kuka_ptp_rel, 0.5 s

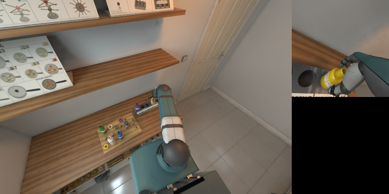R joints 17 82 65 -4 0, 713 -188 119, 0 0 -100, 95 -30 0, 67, tips 15 6 124, 21 89 126, 4 88 126. Torso joints 931. Base. Camera 14 147 1059, 61 -21 -76, -33 -94 0

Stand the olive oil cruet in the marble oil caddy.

PTP_REL {A1 -3.38, A2 -13.91, A3 19.59, A4 -5.67, A5 -0.01}
GRIP(68.0)
